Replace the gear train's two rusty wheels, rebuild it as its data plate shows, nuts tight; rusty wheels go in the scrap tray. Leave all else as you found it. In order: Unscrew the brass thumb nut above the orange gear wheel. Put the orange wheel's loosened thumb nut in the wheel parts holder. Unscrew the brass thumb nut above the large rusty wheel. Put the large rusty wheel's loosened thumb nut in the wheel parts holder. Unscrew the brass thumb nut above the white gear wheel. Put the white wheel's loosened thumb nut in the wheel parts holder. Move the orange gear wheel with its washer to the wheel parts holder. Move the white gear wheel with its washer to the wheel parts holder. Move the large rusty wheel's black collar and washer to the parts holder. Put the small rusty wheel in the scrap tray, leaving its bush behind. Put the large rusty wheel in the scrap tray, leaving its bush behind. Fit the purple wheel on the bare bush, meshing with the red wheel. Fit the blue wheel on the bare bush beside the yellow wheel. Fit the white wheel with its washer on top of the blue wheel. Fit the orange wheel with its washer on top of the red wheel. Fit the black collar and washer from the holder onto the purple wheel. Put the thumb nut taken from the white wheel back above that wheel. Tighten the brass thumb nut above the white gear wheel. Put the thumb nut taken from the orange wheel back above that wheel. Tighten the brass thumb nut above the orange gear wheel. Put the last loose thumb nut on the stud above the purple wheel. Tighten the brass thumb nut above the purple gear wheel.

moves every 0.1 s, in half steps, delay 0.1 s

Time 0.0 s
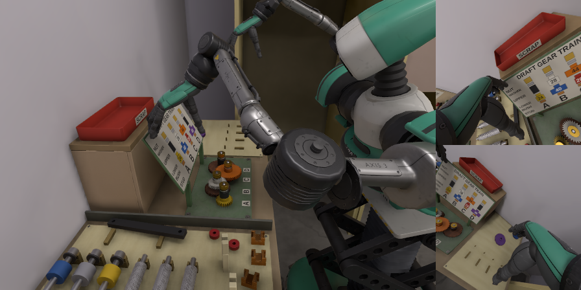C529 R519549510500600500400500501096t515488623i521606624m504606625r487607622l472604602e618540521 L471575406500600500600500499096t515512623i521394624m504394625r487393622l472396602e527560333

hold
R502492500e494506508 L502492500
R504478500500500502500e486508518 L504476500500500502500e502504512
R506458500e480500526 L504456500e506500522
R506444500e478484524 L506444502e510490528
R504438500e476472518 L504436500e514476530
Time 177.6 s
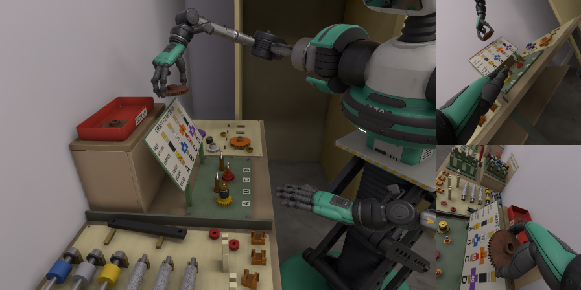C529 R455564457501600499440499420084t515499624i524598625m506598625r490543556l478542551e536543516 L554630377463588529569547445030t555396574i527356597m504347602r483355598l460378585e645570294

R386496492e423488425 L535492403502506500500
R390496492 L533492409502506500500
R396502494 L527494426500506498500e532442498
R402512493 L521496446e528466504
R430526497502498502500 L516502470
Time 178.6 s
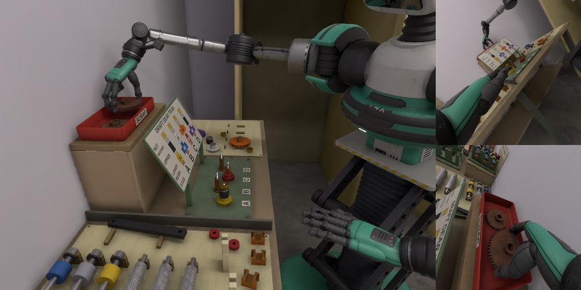C529 R423575455500600500441499420084t516499624i524598625m506598625r490543556l478542551e516541489 L561628355465588531566547442030t555396574i527356597m504347602r483355598l460378585e656552292

R502520500t502547494
R502510498t501540496i498477501m500480498
Rt500517501i499490501m500491500
R502496500t500499500i500501500m500501500
Rt500499500
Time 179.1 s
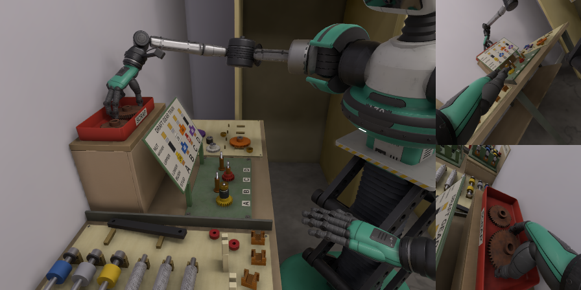C529 R423580455499600500440499420086t515498624i524598625m506598625r490543556l478542551e516544491 L561628355465588532566547441030t555396574i527356597m504347602r483355598l460378585e655552292

Rt500499500i500502500m500502500
Rt500499500i500502500m500502500
Rt500496500i500504500m500505500
Rt500495500i500502500m500504500r500499502l500499501
Rm500501500r500498506l501498506
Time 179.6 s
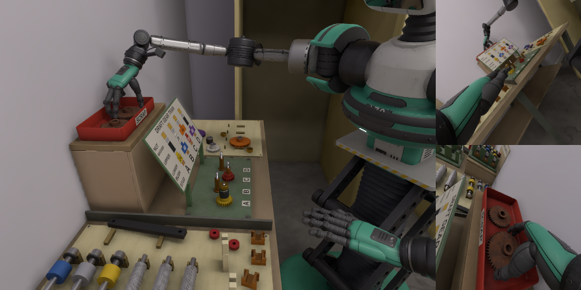C529 R423580455499600500440499420096t515492624i524603625m506604625r490543556l478541551e516544491 L561628355465588532566547441030t555396574i527356597m504347602r483355598l460378585e655552292

Rr500498504l500498504
Rr500498507l501498504
Rr500499505l501499504
Ri499500500l501500504
Rr500500502
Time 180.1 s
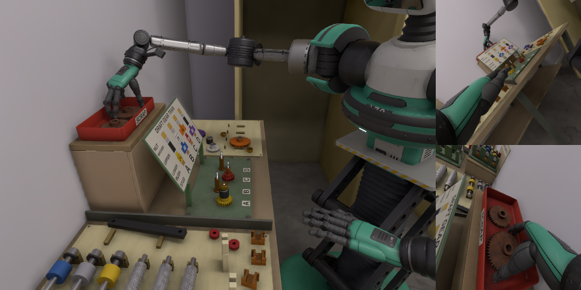C529 R423580455499600500441499420096t515491624i524602625m506603625r490540564l479538557e516544491 L561628355465588532566547441030t555396574i527356597m504347602r483355598l460378585e655552292

Rr500500501
hold
R500492500
R500474500
R502452504t500497499i500503499m500503500
R508430514500504500500
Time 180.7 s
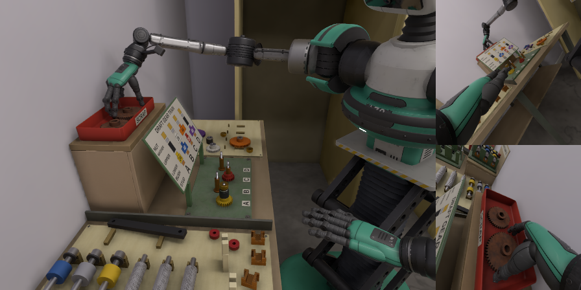C529 R423577455499600499441499420096t515491624i523602625m506603625r490540566l479539559e516543490 L561628355465588532566547441030t555396574i527356597m504347602r483355598l460378585e655552292

R521428534500508500500m500503500
R537450563500514500500
R549478591500518498500
R556494603500522498500
R556498603500524500500
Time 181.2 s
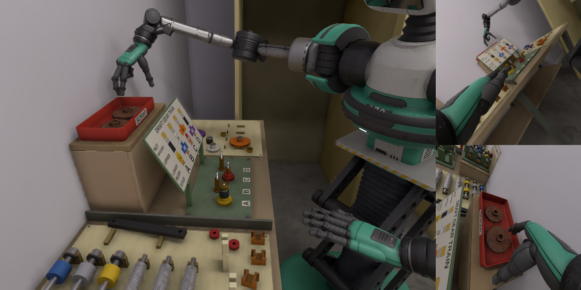C529 R431565469499600500433499426096t515488623i523605624m506606625r490540566l479539559e522540500 L561628355465588532566547441030t555396574i527356597m504347602r483355598l460378585e655552292

R556500599500526500500
R556502599500528498500
R554508599500530498500
R551518597500530498500
R551534593498530500500e579506549
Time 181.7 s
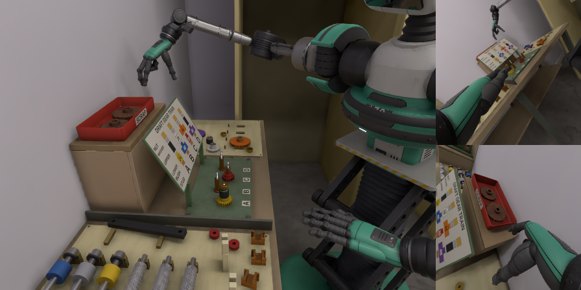C529 R444565494499600500417499444096t515488623i523605624m506606625r490540566l479539559e540542519 L561628355465588532566547441030t555396574i527356597m504347602r483355598l460378585e655552292

R547550587498530500500e581510543
R543568579500532500500e577512535
R537578567500532498500
R533590562500532498500
R531594558500530498500
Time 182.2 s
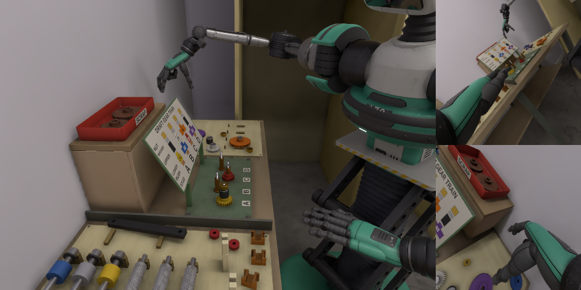C529 R455580514499600500405499469096t515488623i523605624m506606625r490540566l479539559e559544529 L562628355465588532566547441030t555396574i527356597m504347602r483355598l460378585e655552292

R529594558500530500500
R531594556500530500500
R531594558500528500500
R529594554500526500500e524504504
R527598552500524500500
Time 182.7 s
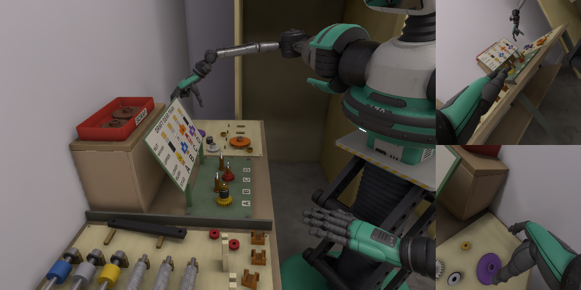C529 R463604528499600500400499493096t515488623i523605624m506606625r490540566l479539559e570543532 L562628355465588532566547441030t555396574i527356597m504347602r483355598l460378585e655552292

R523600542500524500500
R516598532500520500500
R510588520500516500500
R504570510
R500544502502504500500
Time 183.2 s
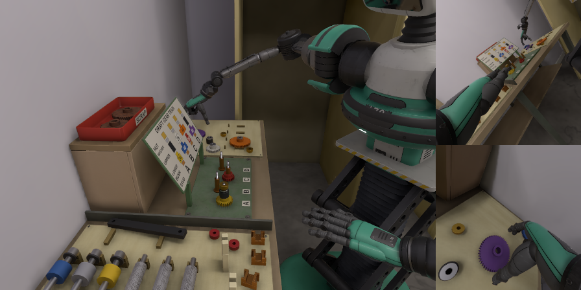C529 R468629537499600499401500511096t515488623i523605624m506606625r490540566l479539559e568544531 L561628355465588532566547441030t555396574i527356597m504347602r483355598l460378585e656552292

R500520500
hold
hold
hold
hold
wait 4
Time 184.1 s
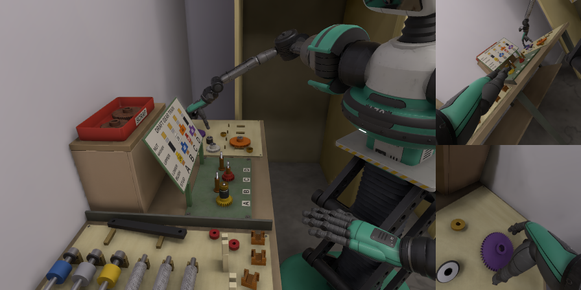C529 R468632537499600500401499511096t515488623i523605624m506606625r490540566l479539559e567544531 L561628355465588532566547441030t555396574i527356597m504347602r483355598l460378585e656553292

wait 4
R496516496500502500500
R492532492500506500500
R494538492
R496532496
R500518500
hold
